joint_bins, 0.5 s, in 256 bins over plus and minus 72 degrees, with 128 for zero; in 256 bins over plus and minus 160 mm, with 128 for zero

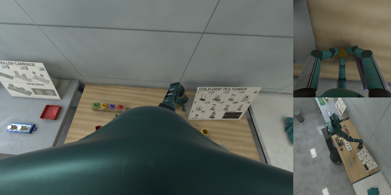R joints 23 28 45 -41 -77 -78, 449 -237 18, 0 0 -100, 40 92 0, 22, tips 0 -18 152, 17 10 153, -17 10 153. Torso joints 770. Base. Camera 91 3 883, 43 2 -90, 6 -100 0

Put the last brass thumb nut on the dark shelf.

127 118 175 130 106 97 12 128 129 127 127 127 127 129 128 127 128 128 128 128
